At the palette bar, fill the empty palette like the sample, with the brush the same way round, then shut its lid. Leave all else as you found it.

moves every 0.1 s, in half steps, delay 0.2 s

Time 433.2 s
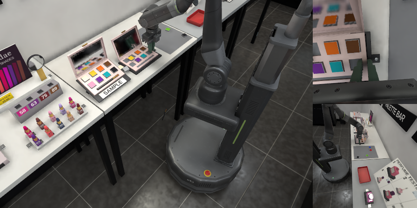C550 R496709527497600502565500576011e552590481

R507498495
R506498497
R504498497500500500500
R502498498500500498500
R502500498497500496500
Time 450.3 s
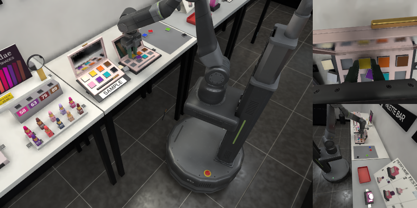C550 R470707512500600500566500575028e537595479

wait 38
R502502500
R504504499
hold
R504500499
hold
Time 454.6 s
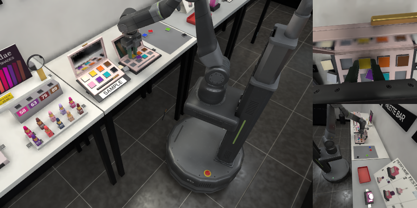C550 R470708512500600500566500575028e537595479

hold
hold
hold
hold
hold
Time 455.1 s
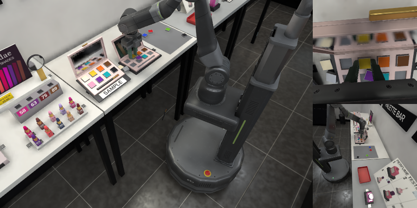C550 R470708512500600500566500575028e537595479

hold
hold
hold
hold
hold
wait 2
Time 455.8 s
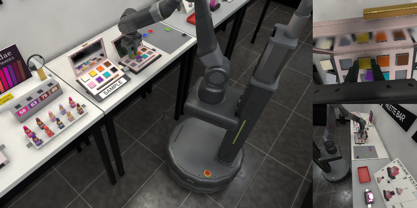C550 R470708512500600500566500575028e537595479

hold
hold
hold
hold
hold
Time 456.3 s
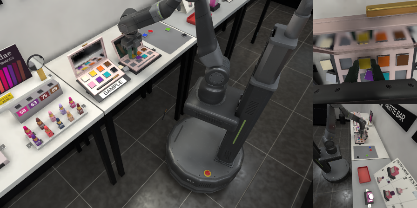C550 R470708512500600500566500575028e537595479

hold
hold
hold
hold
hold
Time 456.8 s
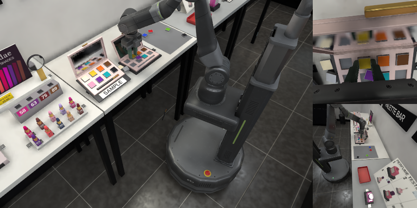C550 R470708512500600500566500575028e537595479

hold
hold
hold
hold
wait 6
R500498498
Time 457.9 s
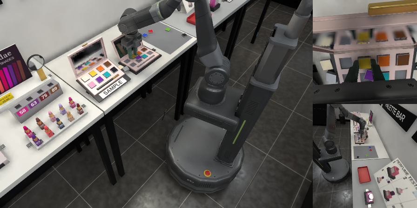C550 R470708512500600500566500575028e537595479

hold
R502498498
R504498499
hold
hold
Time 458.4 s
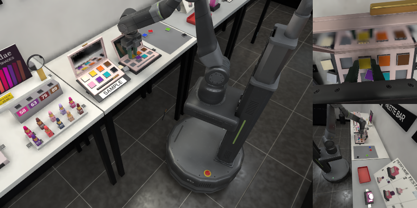C550 R470708512500600500566500575028e537595478

hold
hold
hold
R502498500
hold
